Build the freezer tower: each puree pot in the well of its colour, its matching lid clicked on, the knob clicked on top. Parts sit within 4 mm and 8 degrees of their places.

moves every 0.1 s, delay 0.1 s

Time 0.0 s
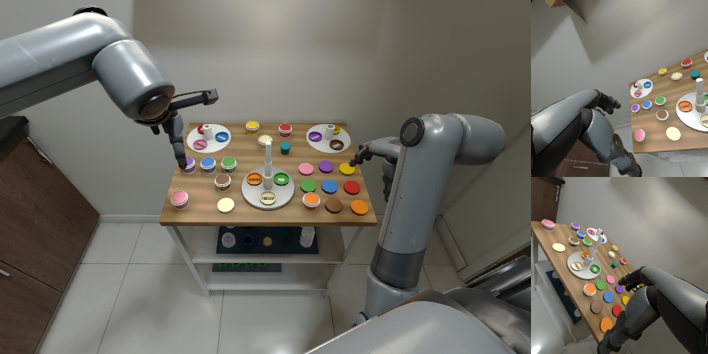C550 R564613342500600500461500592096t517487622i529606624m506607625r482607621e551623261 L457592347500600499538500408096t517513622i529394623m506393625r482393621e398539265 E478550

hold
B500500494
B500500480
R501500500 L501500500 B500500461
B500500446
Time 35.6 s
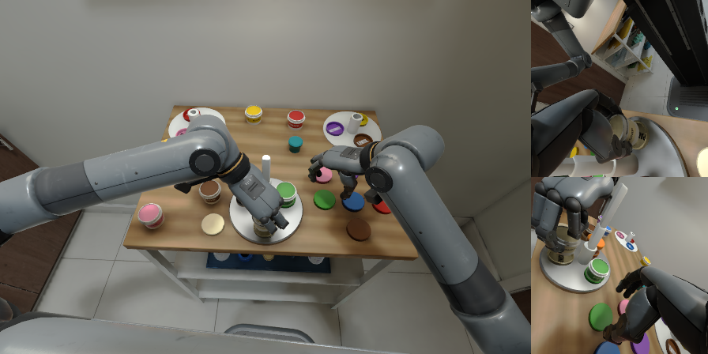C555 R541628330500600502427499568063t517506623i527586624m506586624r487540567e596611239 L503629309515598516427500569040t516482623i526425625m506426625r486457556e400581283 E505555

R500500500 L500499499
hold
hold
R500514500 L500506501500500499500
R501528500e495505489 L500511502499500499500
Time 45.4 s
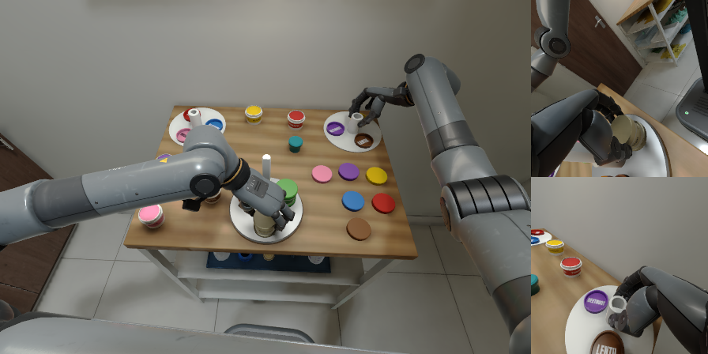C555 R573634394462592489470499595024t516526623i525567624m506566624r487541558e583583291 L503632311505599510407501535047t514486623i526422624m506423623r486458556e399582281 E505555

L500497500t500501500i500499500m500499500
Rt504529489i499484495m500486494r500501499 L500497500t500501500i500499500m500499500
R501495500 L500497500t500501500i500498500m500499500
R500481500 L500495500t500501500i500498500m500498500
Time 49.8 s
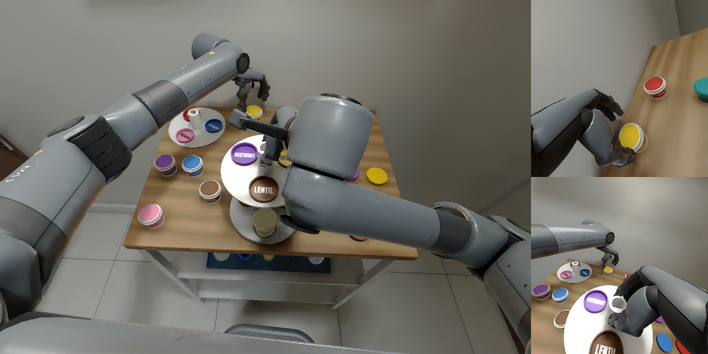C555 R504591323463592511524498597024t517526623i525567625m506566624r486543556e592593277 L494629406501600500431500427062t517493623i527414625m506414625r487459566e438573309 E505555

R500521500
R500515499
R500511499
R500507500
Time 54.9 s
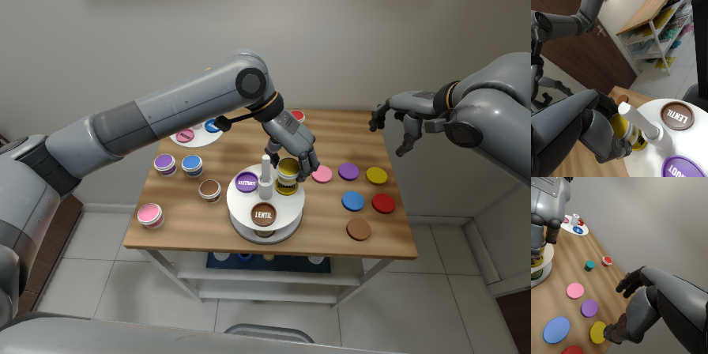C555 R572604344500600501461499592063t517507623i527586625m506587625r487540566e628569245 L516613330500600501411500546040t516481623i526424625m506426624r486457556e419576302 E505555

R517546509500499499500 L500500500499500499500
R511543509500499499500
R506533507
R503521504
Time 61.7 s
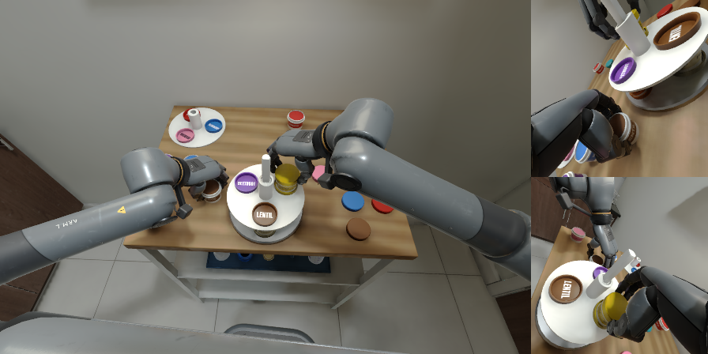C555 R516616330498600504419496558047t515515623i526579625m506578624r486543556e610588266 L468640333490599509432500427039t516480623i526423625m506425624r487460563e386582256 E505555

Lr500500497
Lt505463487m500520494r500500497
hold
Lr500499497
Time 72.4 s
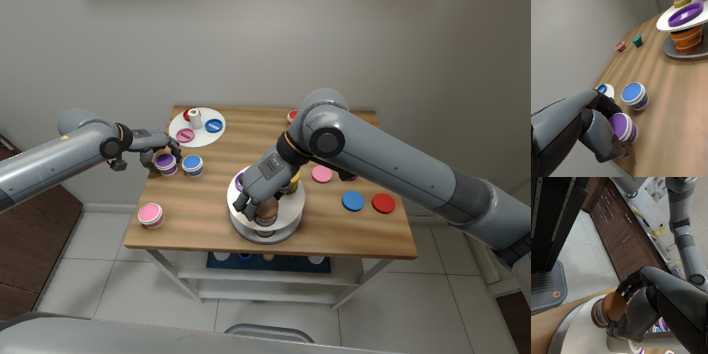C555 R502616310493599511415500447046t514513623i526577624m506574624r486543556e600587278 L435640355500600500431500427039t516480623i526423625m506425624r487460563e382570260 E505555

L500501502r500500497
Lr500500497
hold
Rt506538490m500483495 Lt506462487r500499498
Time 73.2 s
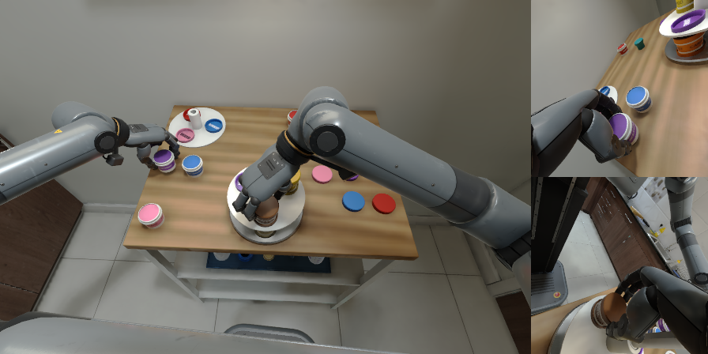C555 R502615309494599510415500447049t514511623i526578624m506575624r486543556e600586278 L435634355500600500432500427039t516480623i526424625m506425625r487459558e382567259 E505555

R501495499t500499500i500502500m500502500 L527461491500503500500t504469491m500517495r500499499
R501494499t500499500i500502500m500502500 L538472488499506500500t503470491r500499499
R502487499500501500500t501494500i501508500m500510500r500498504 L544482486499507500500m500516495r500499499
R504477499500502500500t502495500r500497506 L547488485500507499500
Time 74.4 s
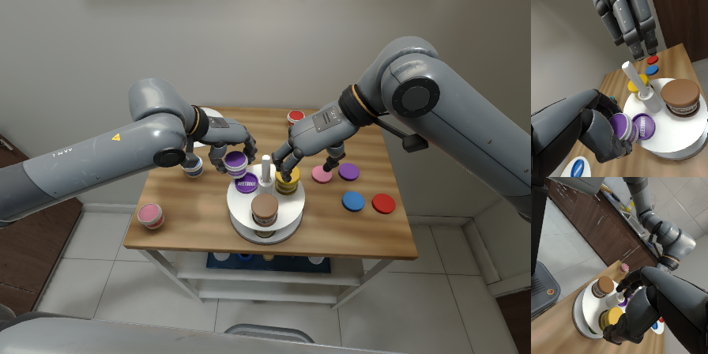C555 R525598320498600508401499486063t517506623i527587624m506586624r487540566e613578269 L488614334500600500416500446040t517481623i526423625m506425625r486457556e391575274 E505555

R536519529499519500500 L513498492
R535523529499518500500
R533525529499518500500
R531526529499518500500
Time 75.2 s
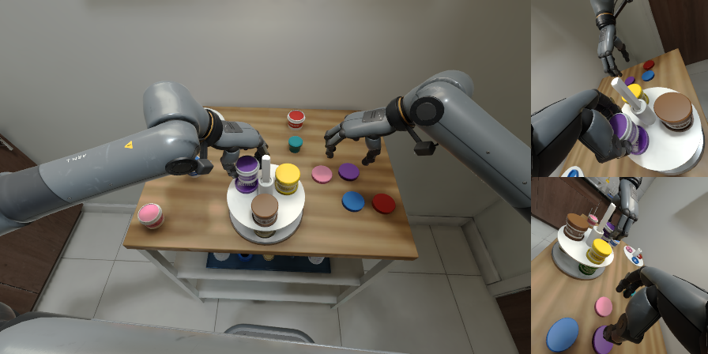C555 R553618344501600504408499540063t517506623i527587624m506586624r487540566e618581258 L493614332500600500415500447040t517481623i526423625m506425625r486457556e393578277 E505555

R516520517499518501500
R513517514500517501500
R510513510500514500500
R506508506500509500500
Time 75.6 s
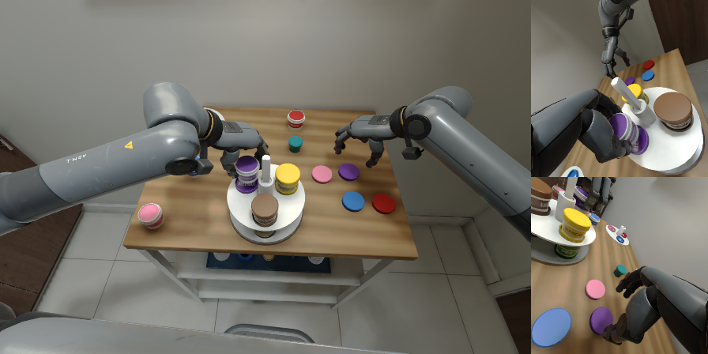C555 R560626351501600502422499563063t517506623i527587624m506586624r487540566e617584256 L493614332500600500415500447040t517481623i526423625m506425625r486457556e394578277 E505555

R502504503500505500500
hold
hold
hold
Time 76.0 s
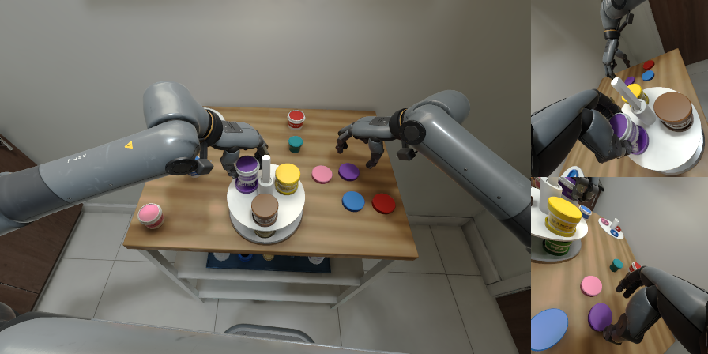C555 R561628352501600502427499568063t517506623i527587624m506586624r487540566e617585255 L493614332500600500415500447040t517481623i526423625m506425625r486457556e394578277 E505555

hold
hold
R500500500
L500499499
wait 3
R501514500 L498501498502500500500
R501527500 L497502496503500500500
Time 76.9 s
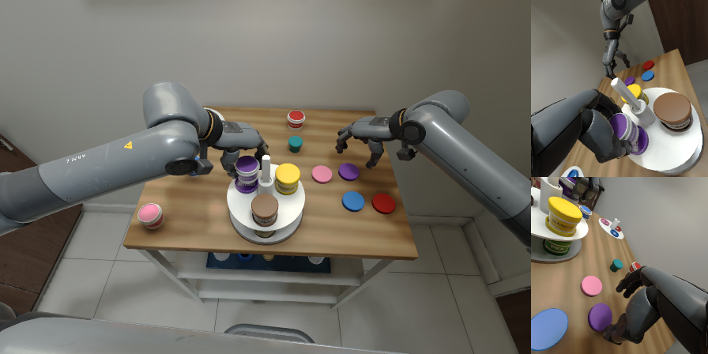C555 R561628352501600502426499568063t517506623i527587624m506586624r487540566e617585255 L493613331500600500415501447040t517481623i526423625m506425625r486457556e393578277 E505555

R500531500 L497505497
R500527500 L498509499
R501521500 L499512500
R500512500t500504500i500496500m500497500 L500513500500500499500
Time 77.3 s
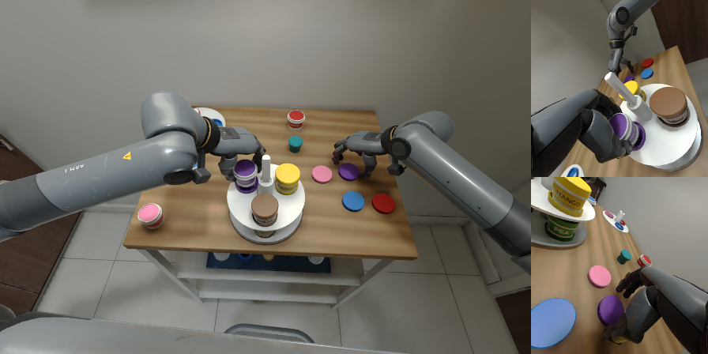C555 R561641352501600502426499568063t517507623i527587624m506586624r487540566e615589255 L491616331500600503415502447040t517481623i526423625m506425625r486457556e392578274 E505555

R500505499t500510500i499490500m500492500 L501511500
R500502499t500512500i499488500m500488500 L501508500t502478495i499514498m500512496
Rt500506500i500498500m500499500 Lt501492499i500505500m500504499
Rt501515499i500496500m500497500r500500498 L500500501t500501500i500499500m500499500
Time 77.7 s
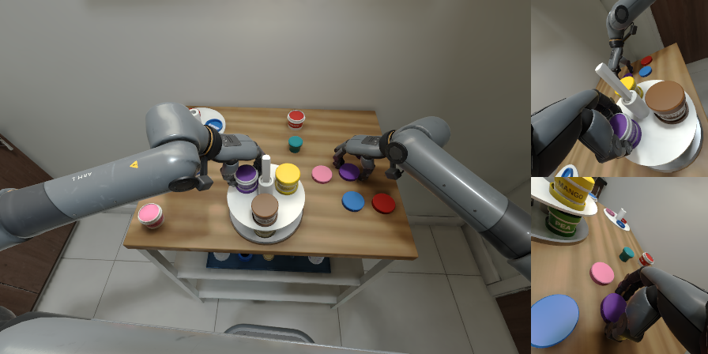C555 R561643352501600502426499568050t516511623i526579624m506578624r487540566e614590254 L492621331501600503415503447040t517481623i526423625m506425625r486457556e393581273 E505555

Rt502526496i499491499m500494498r500500497 Lt500501500i500499500m500499500
Rt503531494i499486498m500488497 Lt500501500i500498500m500498500
Ri499485498r500500497 Lt500501500i500498500m500498500
Rt503530493i499482497m500486497r500500497 Lt500506500i501495500m500495500r500501502
Lt500512500i501490500m500490500r500501505
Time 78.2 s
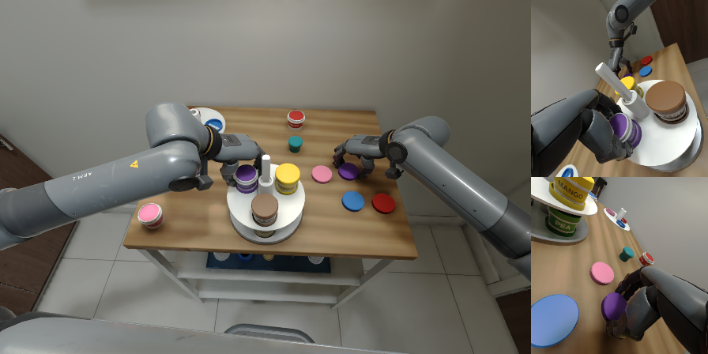C555 R561643352501600502426500568048t516515623i527580624m506579624r487540563e614590254 L492621331501600503415503447045t517484623i526421625m506423625r486457556e393581273 E505555

Rm500486497r500500497 Lt500509500i501493500m500492500r500502507
Lt500505500i500497500r500502506
R500500500 Lr500501505
R499488500t504531493r500501498 Lt500499500i500501500r500500504
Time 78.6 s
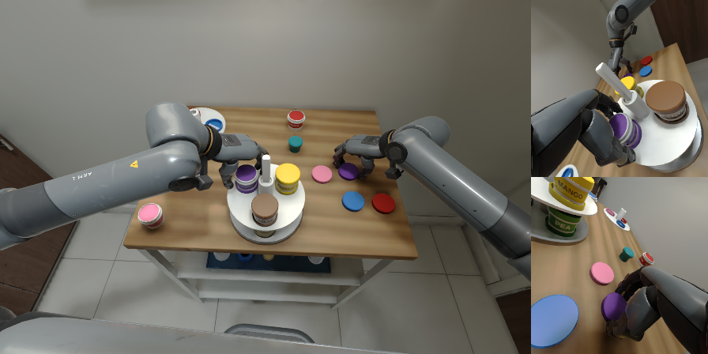C555 R561643352501600502426499568047t516515623i527580624m506578624r487540560e614590254 L492621331501600503415503447063t516493624i527413625m506414625r487460563e393581273 E505555

R497473501500498501500 L500498500
R488464502500492500500 L499485499
R478462501500485500500r500501498 L497472501
R472465501500482500500 L490467513500501500500
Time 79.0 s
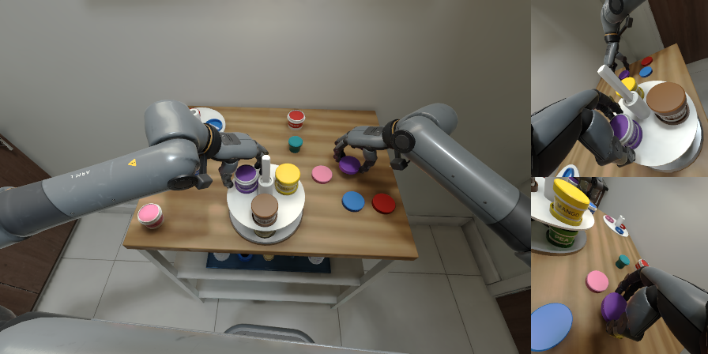C555 R559634352501600502423499564047t516515623i527580624m506578624r487541558e615587257 L492618331501600503415502447062t516492624i527413625m506414625r487460566e392579273 E505555

R469468501500481500500 L482469527500502501500t500498500m500502500
R466471499500481500500 L476478539500503500500t500495500i500503500m500505500
R464473497499481501500 L473489544499504500500
R461476495499482501500 L472498545499505500500t500495500i500503500m500505500
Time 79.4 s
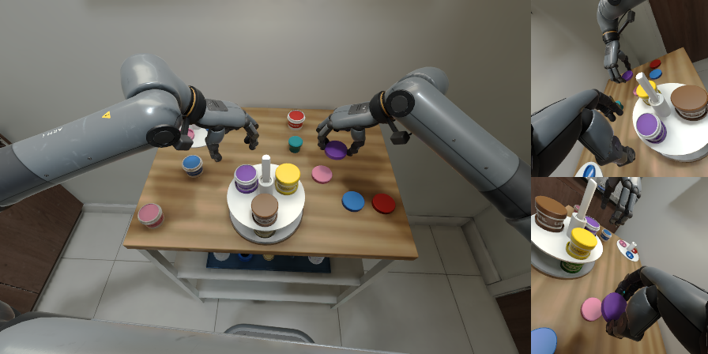C555 R546619352500600503408499540047t516515623i527580624m506578624r487542556e612583267 L485606341501600503414502450060t517491624i527414625m506415625r487460567e391571277 E505555

R459477493500482500500 L472503545500505500500i500504500
R456480489500481500500 L472508544500505500500
R453482486500481500500 L472512544500505501500i500500499m500502500
R451487483500482500500 L472515544500505501500t501491499i500503499m500505498r500500499
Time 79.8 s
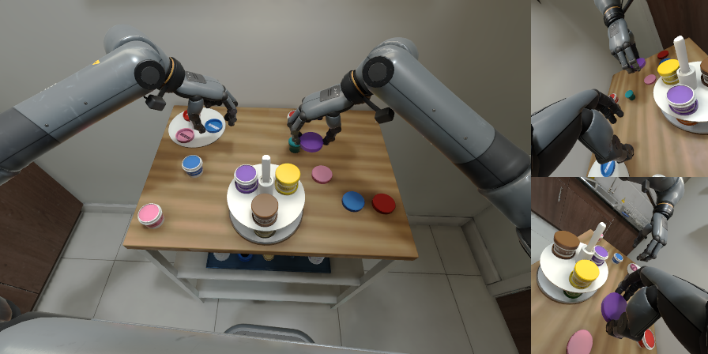C555 R528609349499600502401499512047t516515623i527580624m506578624r487542556e604580278 L472607361501600501410502456050t517486624i527418625m506420625r487460567e394570283 E505555

R451490481500483501500 L473516543500505500500t500499500i500501500m500501500r500501500
R453494478499482501500 L473518543500505500500t500501500i500502500m500499500
R456498476499482500500 L473518543500505501500r500500501
R462500476500482500500 L474518541500504501500
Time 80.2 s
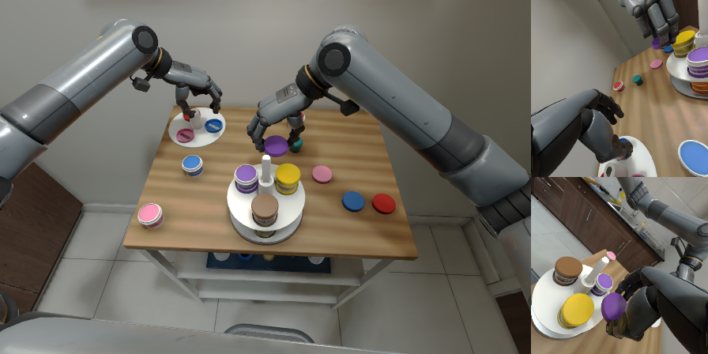C555 R507605341499600502401499484047t516515623i527580624m506578624r486542556e593579287 L460614380501600500407501464046t517483623i527420625m506422625r487460566e403571292 E505555

R470501478500483500500 L476516538500504501500
R481501484500488501500 L482512528501503501500
R490500491500493501500 L489507518501502501500
R496500495500496500500 L494503508
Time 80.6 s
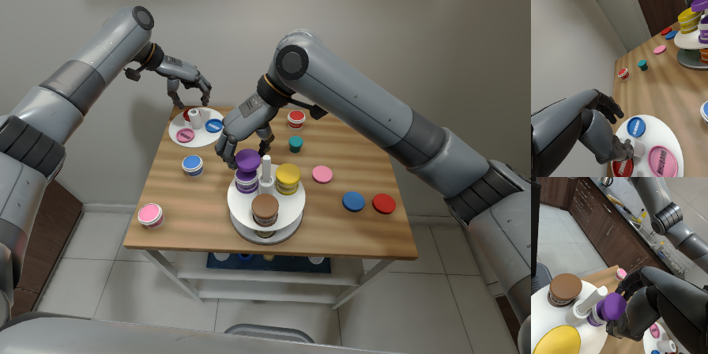C555 R493605331498600501408499461047t516515623i527580624m506578624r486542556e584579292 L451621395501600499405501470048t517486623i527421624m506421625r487460567e418568304 E505555

hold
hold
hold
hold
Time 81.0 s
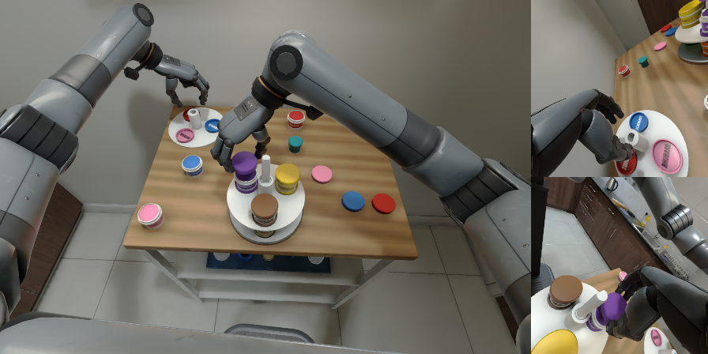C555 R492605330499600501409499458047t516515623i527580624m506578624r486542556e583579293 L449621398501600500404501471048t517486623i527421624m506421625r487460567e422567306 E505555

hold
R501508500500500501500t505535491i498480497m500484496r500501500 L499509501500500501500
R502516499501500502500t506537489i498479496m500483495 L499518501
R502518500t506538489i498478496 L500523501500500501500
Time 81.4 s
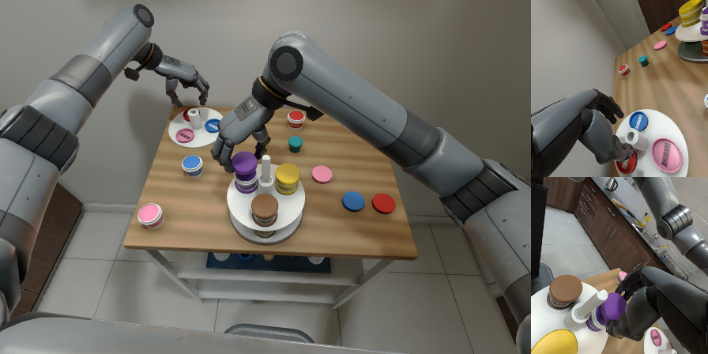C555 R492606331498600501409499458047t516515624i527580624m506578624r486542556e583580292 L448623398500600500404500471048t517486623i527421624m506421625r487460567e422567306 E505555

R501517500i498479496 L500523501t500497500i500503500m500503500
R500516500t504537489 L500518500t500491500i499508500m500508500
R500515500t504539488i498478495m500483495 L500511500t500488500i499512500m500512500
R500513499 L500506500t500489500i499511500m500512500
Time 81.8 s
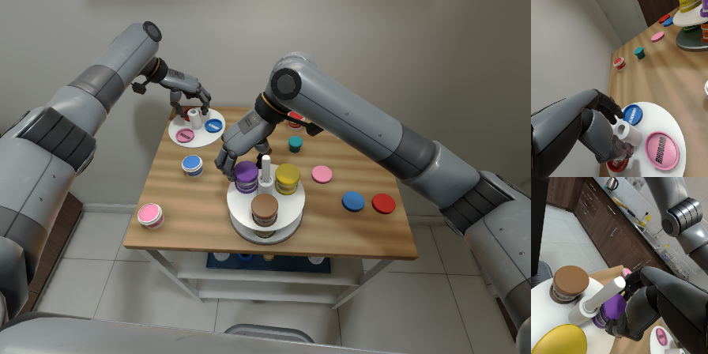C555 R492614330497600502409498458047t517515624i527580625m506578624r486543556e584583290 L448632398499600500404499471043t517483624i526423624m506424625r487460567e427569307 E505555

R501515499t504540487i498477495m500482495 L500503500t500490500i499510500m500507500
R501514500 Lt500503500i500499500m500505500
Rt504541487i498479496 Lt501494498i500504499m500503499r500500499
Lt503478493i499511497m500510496r500500497
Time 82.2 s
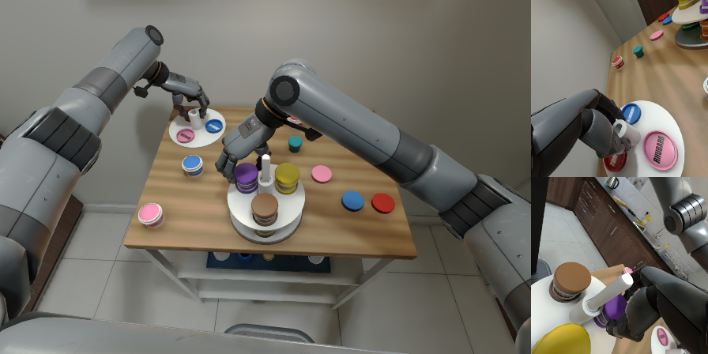C555 R492616331496600503409498458047t516515623i526579624m506578624r486543556e584584290 L448633398499600500404499471027t516476624i525432625m506434625r487460567e428569309 E505555

Lt504465487i499517495m500514493
Lt503472491i499514496m500511495r500500497
Li499515496m500512495r500500497
L500502503r500500497
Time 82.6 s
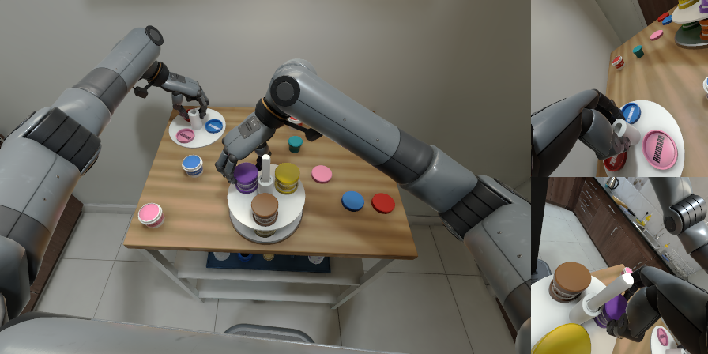C555 R492616331496600503409497458047t515515623i526579624m506578624r486543556e584584290 L448634398499600500404499471023t516474623i525432625m506435624r487460564e428569309 E505555

L499502503t504473491r500500497
Lr500500497
Lt504469488i499517494m500514494
Lt505466486i498519493m500516493r500499497
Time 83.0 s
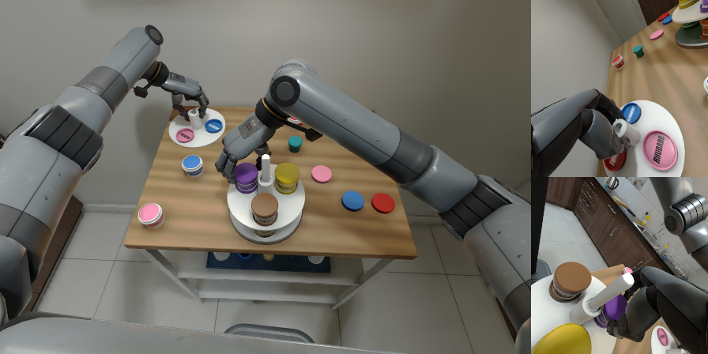C555 R492616331495600503409497458047t515515623i526579624m506578624r486543556e584584290 L448634399499600500404499471023t516474623i525432625m506436624r487460560e429569309 E505555

Lt505466487
R501508501t503523496i499488499m500490498 L500502502t504473491i499515495m500512495r500499498
R500501501t500502500i500499500m500499500 Lt503477493i499514496m500510496r500499498
R500497501t500499500i500501500m500501500 Lt503476492r500499499
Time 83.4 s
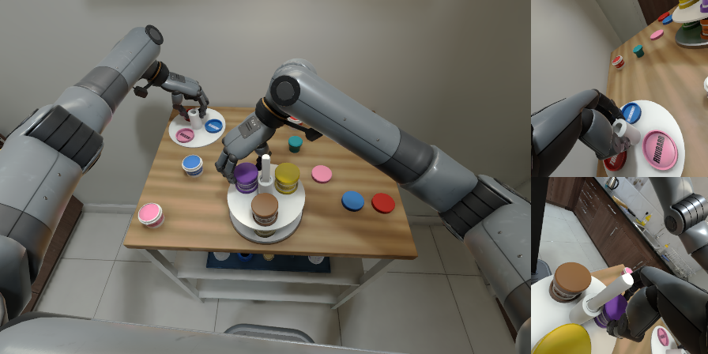C555 R492616331496600503409497458047t515515623i527580625m506578624r486543556e584584290 L448634399499600500404499471023t516474623i525432624m506436624r487459557e429569309 E505555

R500497501t500499500i500501500m500501500 Lt504473491i499515496m500512496r500499499
R500496501t500499500i500502500m500502500 Lt504471490i499516495m500513495
R500495500t500498500i500502500m500502500 L500502500t504470489i499517495
R500489500500501500500t501492500i501508500m500508500r500499503
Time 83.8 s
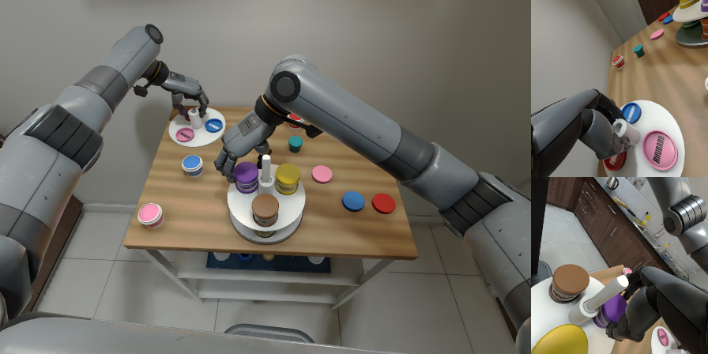C555 R492614330497600502409498458053t515512623i527582625m506581624r486543556e584583290 L448634399499600500404499471023t516474623i525432625m506436624r486457556e429568309 E505555

R501479500500503500500t501493500i501507500r500499505 Lt504471490
R502473502500507500500t501496500i500504500m500504500r500500506
R505474507500513500500t501500500i500499500r500499505
R508480512499517500500i500497500r500499505
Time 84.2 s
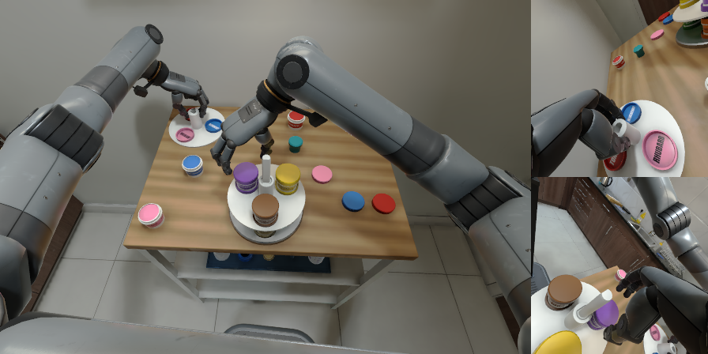C555 R493605331497600503406498466065t516506623i527588625m506587624r487542562e585581291 L448634399499600500404499471023t516474623i525432625m506436624r486457556e429568309 E505555

R511487516499518500500t501501500i500498500r500498504e511493499
R513494520499518500500 L500496500
R515500523499517500500 L500482500
R515503524500517499500r500500501 L501470497500499500500t503477493i499513496m500510496
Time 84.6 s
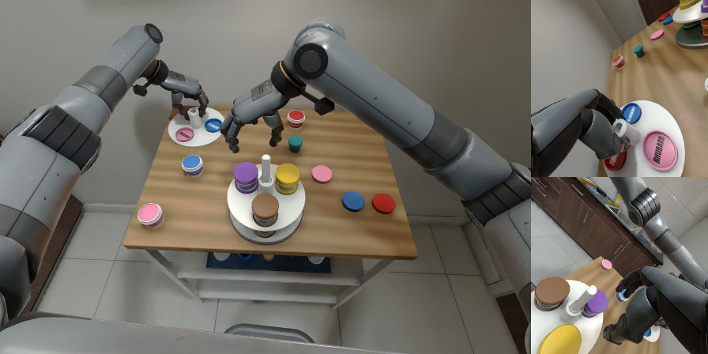C555 R498600338498600502400498492063t517507623i527586625m506587624r487540566e589578290 L448632398499600500404499471023t516474623i525432625m506436624r486457556e429568308 E505555

R515505522500516499500 L502465488500498500500t503480495i499512497m500509497e463499482
R514507521500515500500 L504465479500496500500t503477493i499514496m500510496
R516510525500516500500 L509467471500494499500t504474491i499515495m500511495
R518513530500517500500 L516469465500493499500t504471489i499516495m500513494
